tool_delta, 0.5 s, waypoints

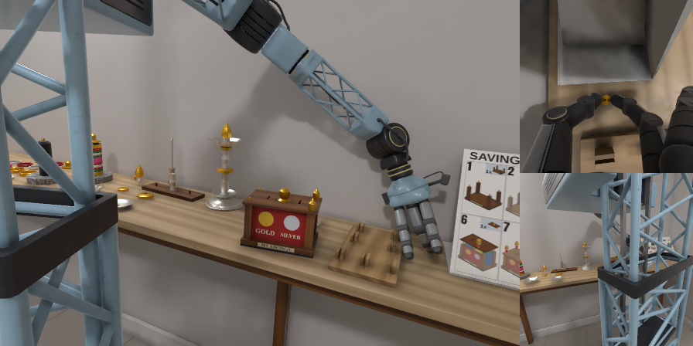R 452 337 764, 39 86 -33, -53 -8 -84, 15, tips 0 -20 176, 30 123 159, 0 18 179, -30 124 157. Base. Camera 363, 1 23 97, 100 -6 0

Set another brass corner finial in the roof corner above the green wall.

R516505470499500500485t500505498i500491507m500493498r500491508 B500500500
